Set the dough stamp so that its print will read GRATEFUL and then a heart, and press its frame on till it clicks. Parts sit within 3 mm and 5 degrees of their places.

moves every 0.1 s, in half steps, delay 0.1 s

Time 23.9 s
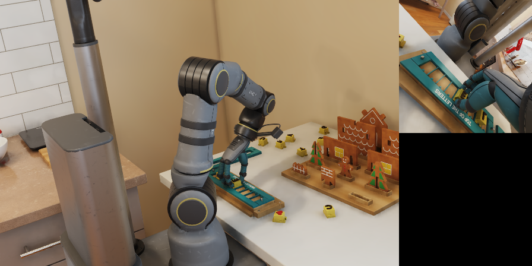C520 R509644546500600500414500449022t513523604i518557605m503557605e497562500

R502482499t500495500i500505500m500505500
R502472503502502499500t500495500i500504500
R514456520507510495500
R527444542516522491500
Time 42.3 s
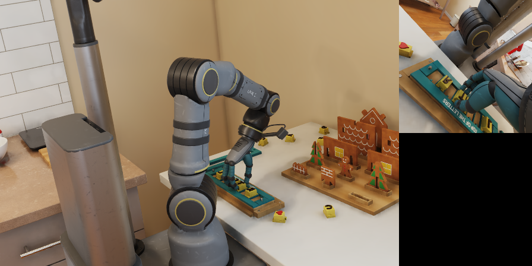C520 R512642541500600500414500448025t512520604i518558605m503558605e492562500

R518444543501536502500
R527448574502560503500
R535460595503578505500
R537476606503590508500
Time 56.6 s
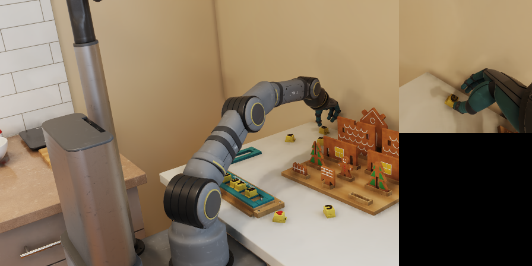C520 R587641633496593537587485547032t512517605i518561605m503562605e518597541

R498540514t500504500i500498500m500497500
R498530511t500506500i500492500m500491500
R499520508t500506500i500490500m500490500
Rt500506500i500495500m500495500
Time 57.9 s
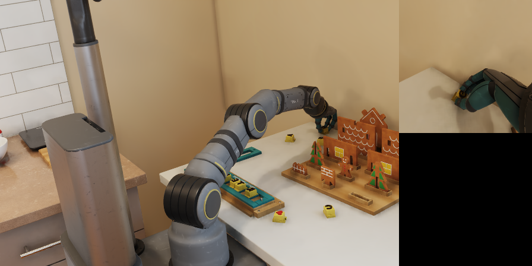C520 R587649636495593537586485548015t513525604i519552605m504552605e519602543

R495470496500498500500
R472448481500492497500
R441436458499484496500
R406442432498474497500
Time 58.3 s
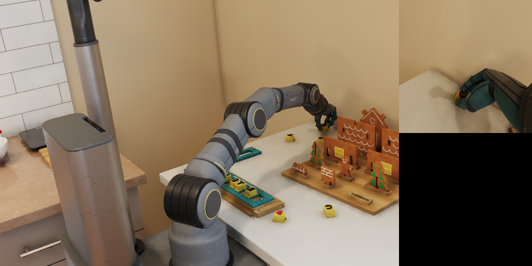C520 R586646636495593537586485549015t512525604i517552605m504552605e518600542

R375458409496464498500
R361478392494456499500
R355490384492448499500
R363496374493442500500
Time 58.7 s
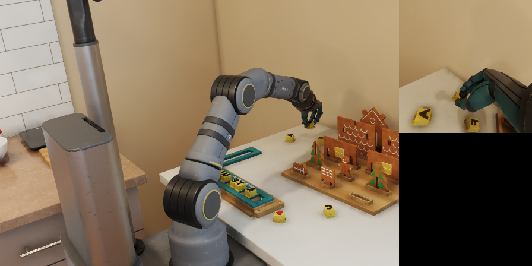C520 R568638621490593534575484564015t512525604i517552605m504552605e511574523

R373498367491438501500
R388498357493436505500
R399498349496434505500
R415498340499434506500
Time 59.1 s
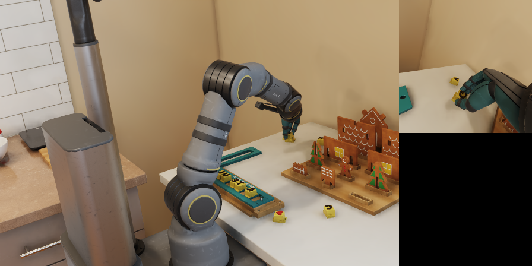C520 R549638600480595526552488585015t512525604i517552605m504552605e507566502

R427498333502436506500
R438502328503440508500
R450506327506444508500
R460520338507454507500
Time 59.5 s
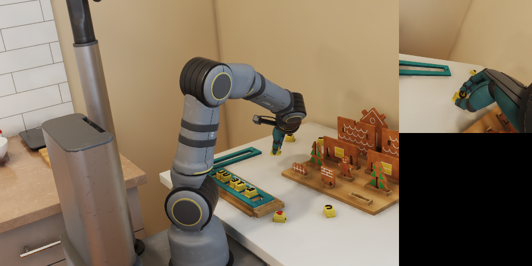C520 R538639574471594517522489597015t512525604i517552605m504552605e494561497

R468534356508462504500
R479546397507474503500
R489552439504484502500
R495542472
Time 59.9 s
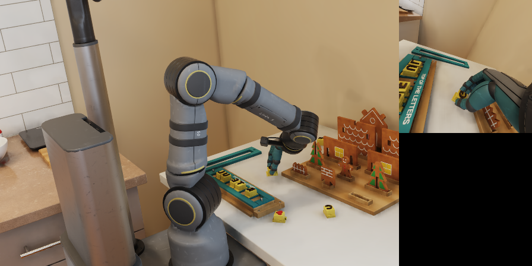C520 R533644553466593515504486599015t512525604i517552605m504552605e492561496

R500528490
hold
hold
hold
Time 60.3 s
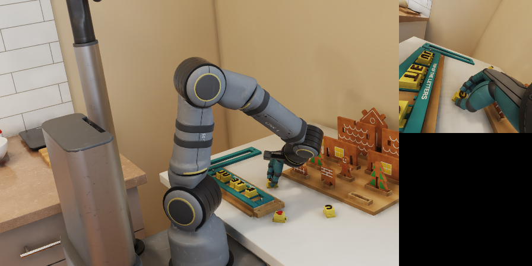C520 R533648551465593514501485599015t512525604i517552605m504552605e496562494

hold
R502502499t501510497i500494498m500496498
R502504499t499500500i500499500m500499500
Rt500499500i500501500m500501500
R502500499t500499500i500502500m500502500
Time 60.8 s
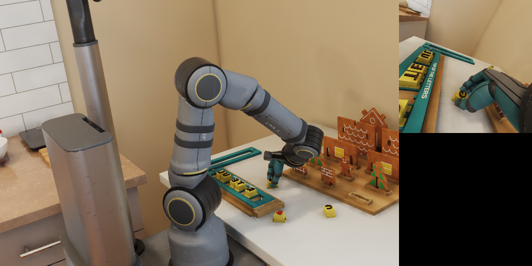C520 R533649551466593514501485599018t512523605i518553605m504553605e496562494

R502496499t500498500i500502500m500502500
R500490500t500498500i500502500m500503500
R500480500t500493500i500507500m500507500
R502470499t500495500m500507500
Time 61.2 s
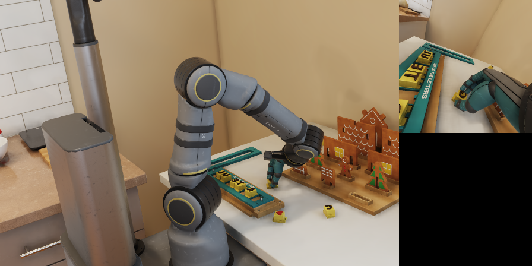C520 R533648551465593514501485599022t512521605i518555605m504556605e495562494

R512448489497510500500
R524430476494524502500
R542432456490542500500
R555448442490556500500m499500500
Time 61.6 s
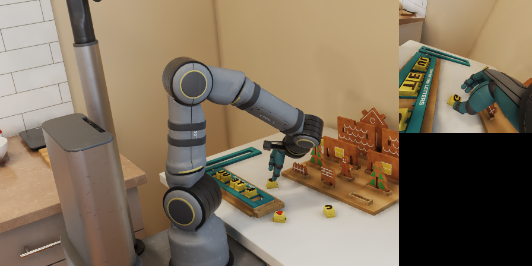C520 R536639548467593515511488599033t512517605i518561605m504562605e486561499

R553470446490554500500
R543486460493544500500
R526494477
hold
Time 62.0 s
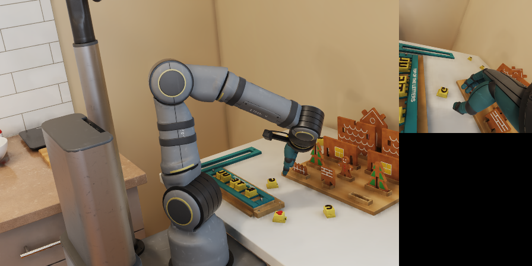C520 R543635542471594519534492594033t512516605i518561605m503562605e480561502

hold
hold
hold
B499500500
B492503500
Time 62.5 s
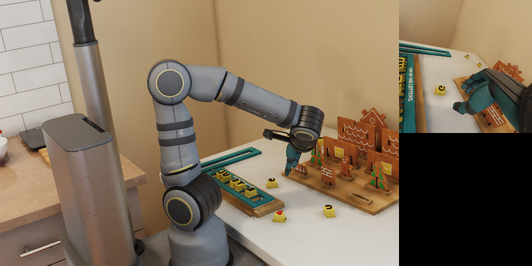C520 R544635541472594519537492593033t512516605i518561605m503562605e479561502

B479509500
R497498500 B465515501
B453520501
B447522501
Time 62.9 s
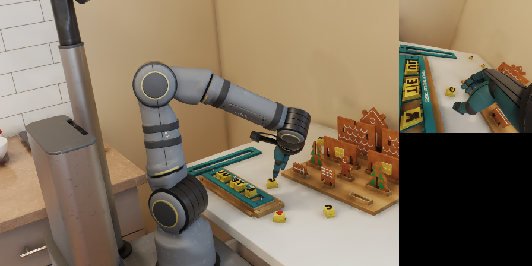C520 R533635540472594519537493593033t512516605i518561605m503562605e471561501

B447523501
B453520501
B463516501
B476510500
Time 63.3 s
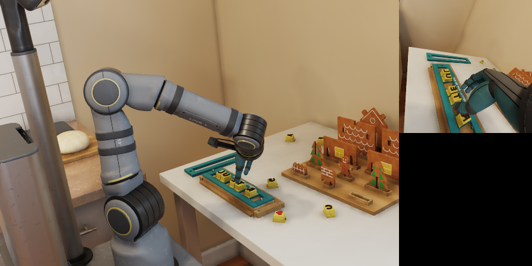C520 R508635537472594519536492593033t512516605i518561605m503562605e445561498

hold
hold
hold
hold
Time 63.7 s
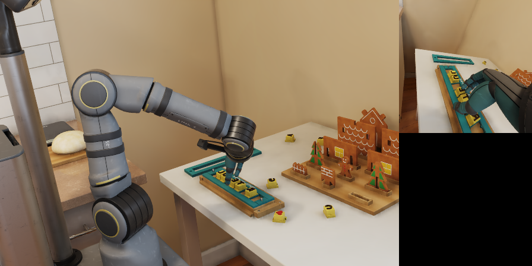C520 R506635537472594519537492593033t512516605i518561605m503562605e442561497

hold
hold
R508500494500508500500
R518498490497520500500
R533498482497542500500
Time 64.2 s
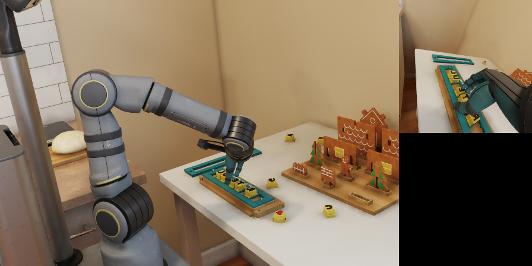C520 R506635537472594519537492593033t512516605i518561605m503562605e442561497

R549496480496564498500
R566498486497586500500
R575500499498600501500e455516541
R581502519502606503500e464516542
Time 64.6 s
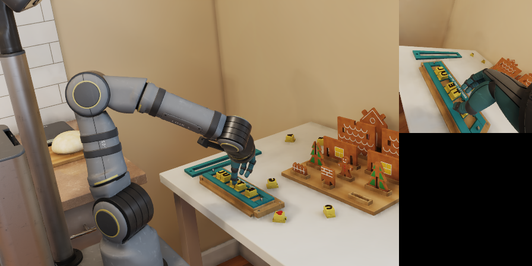C520 R514635534480595525566494575033t512516605i518561605m503562605e436563501

R584506539505608507500e479514544
R583512559507600510500e504510541
R579518571507588510500e525510546
R562526564506566508500e531510541
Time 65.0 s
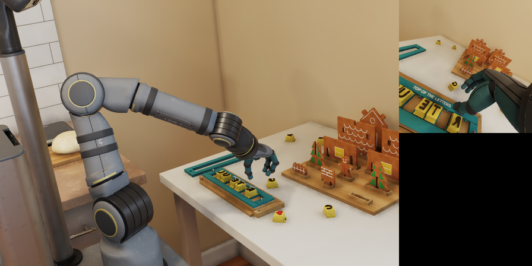C520 R527636540492594534596497529033t512516605i518561605m503562605e435564508

R542530546505544507500
R523524526
hold
hold
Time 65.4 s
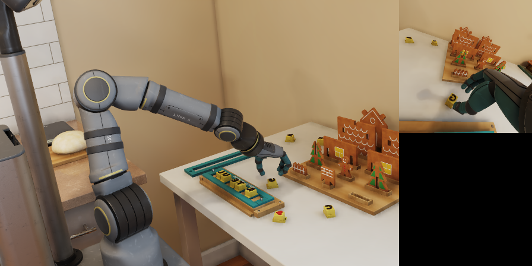C520 R533640548497593537600501505033t512516605i518561605m503562605e439565512

hold
hold
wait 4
R499514506500502500500
R500530510500504500500
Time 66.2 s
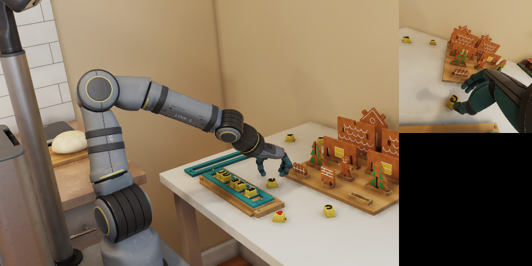C520 R533641548498593538600501505033t512516605i518561605m503562605e439565512

R498540514
R500540514t500503500i500497500m500497500
R501532512t500506500i500495500m500494500
R501522509i500495500
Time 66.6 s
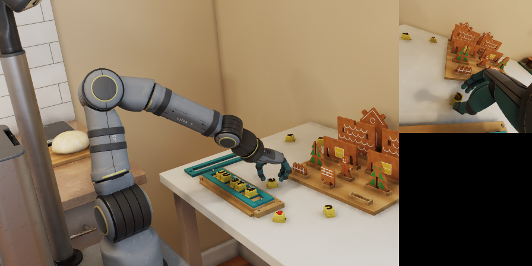C520 R533646550498593538600501503030t512518605i518560605m503560606e443565511

Rt500505500i500495500m500494500
Rt500505500i500495500m500495500
Rt500502500m500499500
Rt501507498i500496499m500497499
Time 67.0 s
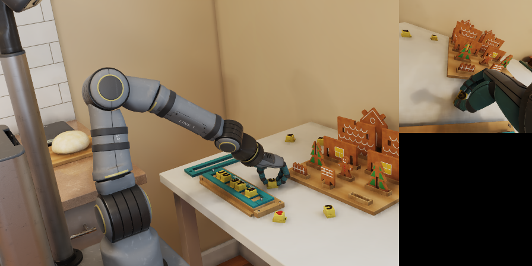C520 R533648551498593538600500503020t512522605i518554606m503555606e444564510

Rt502515495i500492497m500495497
Rt502521493i499489496m501493497
R502498499t501519493
R502486499t501517495
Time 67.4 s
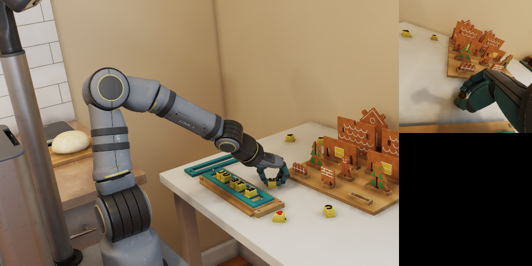C520 R533648551498593538600500503018t513524604i517554605m503555605e444564510

R500468497499496498500t500513496i500491497
R495434486499484498500e460502499
R485408469499470498500e452498484
R469408434498452501500e453494467
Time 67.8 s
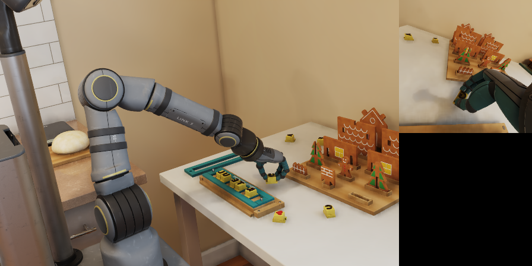C520 R532641549497593537600500509018t513524604i518554605m504555606e439565510

R450426401500438503500t501516495i500490497e464492459
R439464382501434502500t501518494i500489496m500492497e479492459
R436494381504440502500t502520494i499488496e493492466
R451520410503456500500
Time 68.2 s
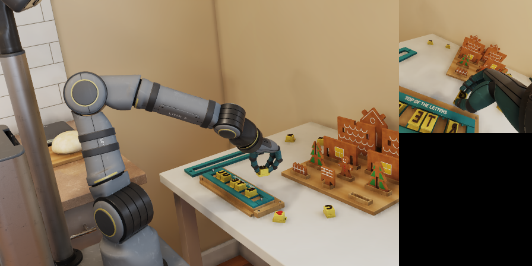C520 R524632534485593534592501539018t513524604i518553605m504555606e435564504

R471532445503474500500m500491497
R486530473
Rt501516495i500489497m500492497
Rt501513496i500491497m500493497
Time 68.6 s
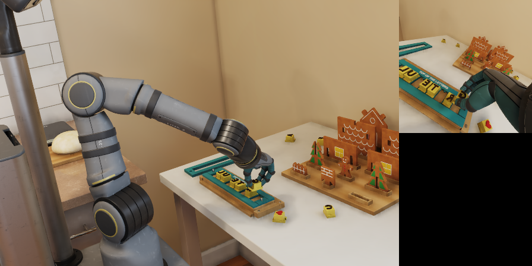C520 R520636527481593533587500550018t513524604i517554605m504555606e437563502

hold
hold
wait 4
R501508502495496496500
R502518503491494494500
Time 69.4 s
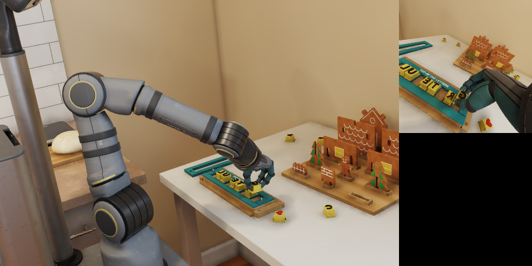C520 R520637526481593533587500550018t513524604i517554605m504555606e437563502

R502524503491494494500
R503526500
R503522500
R502520499
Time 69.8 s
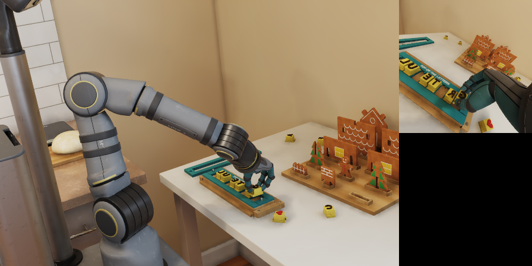C520 R520640527483594529585500552018t513524604i517554605m504555606e437562501

R500516500
R500514500
hold
R501506502
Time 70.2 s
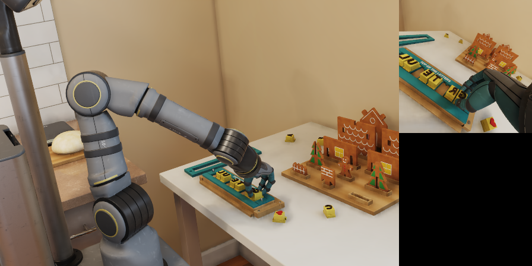C520 R520643527483594528585500552018t513524604i517554605m504555606e439562500

hold
Rt501515495
Rt501517495i500490497m500493497
Rt501519494i500489497m500492497
Rt501515495i500491497m500494497
R500504500t500505499i500497499m500498499
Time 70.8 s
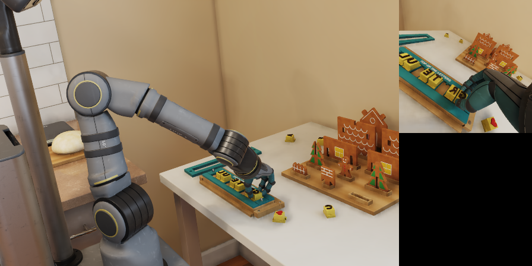C520 R520643527483594528585499552018t513524604i518553605m504554605e439562500

R500506500t500499500i499501500m500501500
R500504500t500499500i499502500
R501502502t500499500i500502500m500502501
R501498502t500498500i500503500m500504501
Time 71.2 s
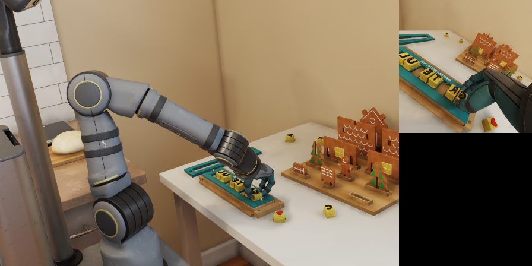C520 R520643527483594528585499552021t513521604i517555605m504555605e439562500

R501494502t500495500i500505500m500508501
R503486500i500505500m500509501
R504476502t500497500i500504500m499509500
R511456516500504500500m499502500
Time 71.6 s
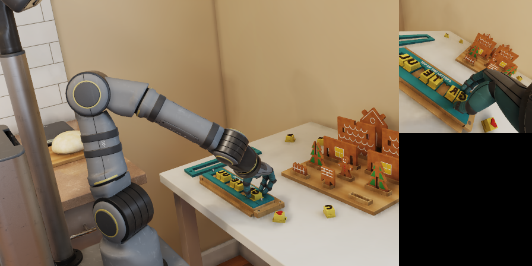C520 R520642527483594528585500552033t512517604i518560605m504563606e438562500

R522440538498510501500m500499500
R538440576498518501500m500498500e492506523
R552452610497526502500
R558470635497534500500
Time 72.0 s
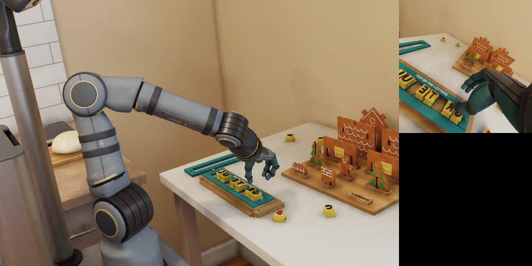C520 R525634536484595528589501546033t512517604i518561605m503562605e437563503

R558482652499542498500e533504533
R549488661501548494500e518522575
R540492665503552493500e494550624
R522500668503554493500e470584655
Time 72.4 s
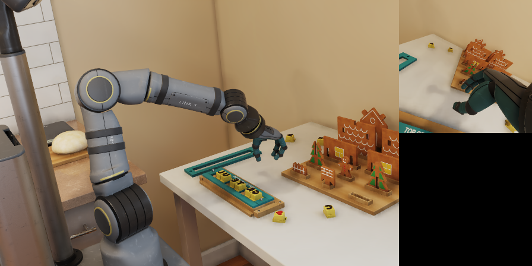C520 R532630559493595530597500524033t512516604i518561605m503562605e440565512

R508508665504556495500e458612663
R493512651505552497500e457622645
R485512632506546498500
R482508600506536498500
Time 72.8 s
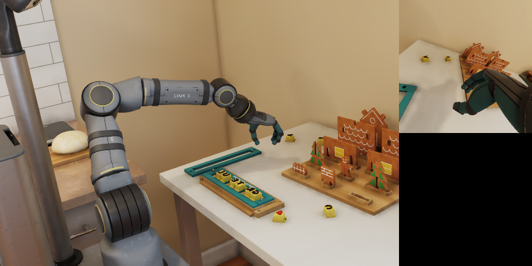C520 R532631583503595532600498496033t512516604i518561605m503562605e433582535

R485506569504524499500
R490502538503514498500
hold
hold
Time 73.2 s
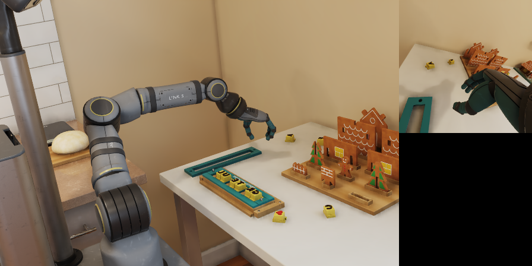C520 R530632592508594533599497486033t512516604i518561605m503562605e431590541

hold
hold
hold
B501500500
B508497500
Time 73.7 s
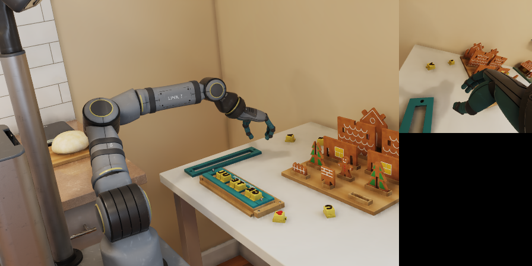C520 R530632592508594533599497485033t512516604i518561605m503562605e431590541

B521492499
B536485499
B548481498
B554479498
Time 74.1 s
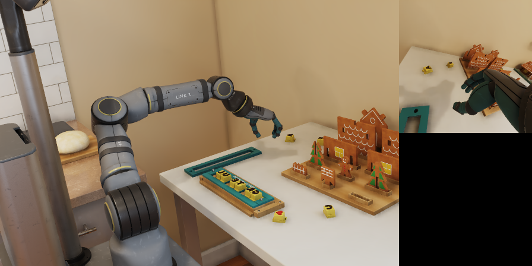C520 R538631593508594533599497485033t512516604i518561605m503562605e440590542

B554479498
B549481499
B538485499
B524490499
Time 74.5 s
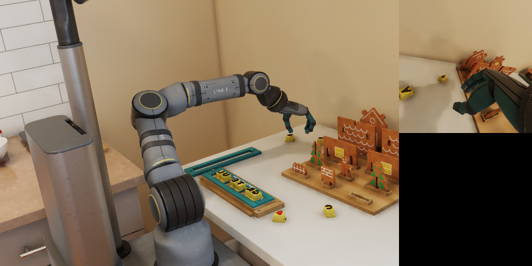C520 R565632597508594533599497485033t512516604i518561605m503562605e467590546

hold
hold
hold
hold
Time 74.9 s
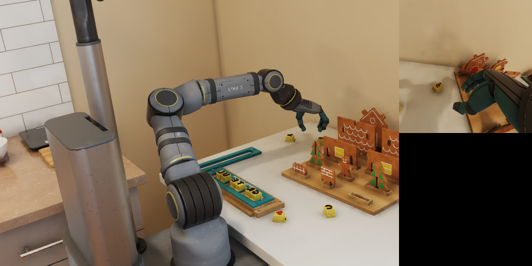C520 R569632597508594533599497485033t512516604i518561605m503562605e469590547

hold
R499500508500504500500
R493498522503508500500
R484500548503516500500
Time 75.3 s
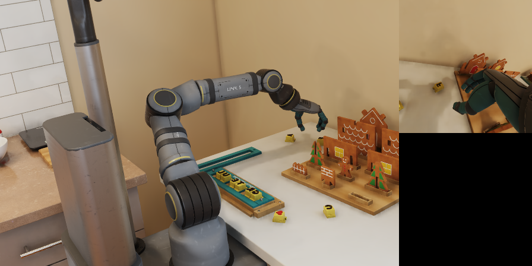C520 R569632597508594533599497484033t512516604i518561605m503562605e469590547

R474500574504522499500
R461508601506528501500
R450516618506532501500
R449532612504530502500
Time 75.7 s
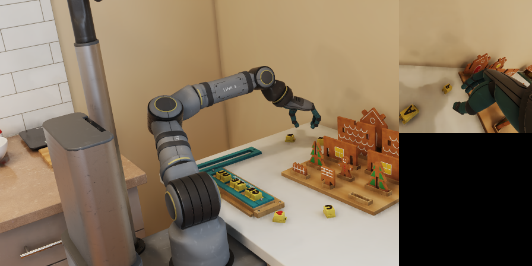C520 R564632609512593534596498472033t512516604i518561605m503562605e470600552

R454546595504524502500
R470548562504516502500e527538518
R482544534504510502500e516518509
R493528515
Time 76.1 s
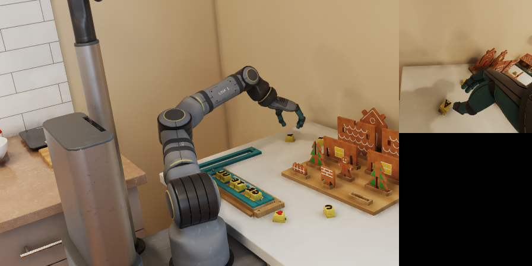C520 R557638623516593533592499460033t512516604i518561605m503562605e475608556

R498514504
hold
hold
hold
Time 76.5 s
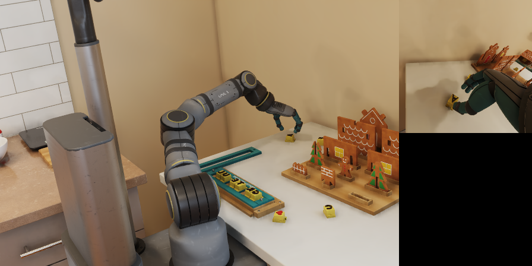C520 R557641624516593534591500459033t512516604i518561605m503562605e475608556

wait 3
R503506500
R503516505
R506526508e511500502
R507530510
R507530510
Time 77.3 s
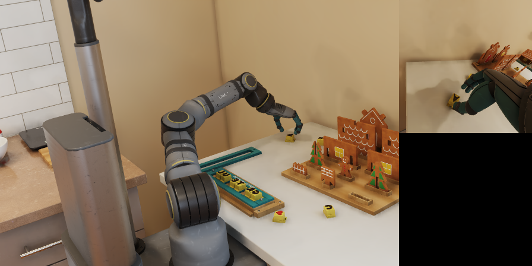C520 R557643625516593534591500459033t512516604i518561605m503562605e476608556

R507528510t500503500i500498500m500497500
R505524507t500505500i500495500m500495500
R503516505t500505500m500495500
R502510503t500505500i500495500m500495500
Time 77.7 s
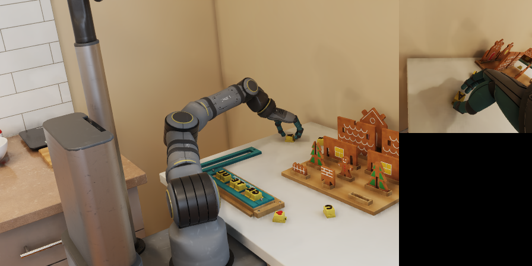C520 R558647627516593534591500459028t512519604i518559605m503560605e478609557

Rt500504500i500495500m500495500
Rt500504500i500496500m500496500
Rt500504499i500498499m500499499
Rt501512497i500495498m500497498
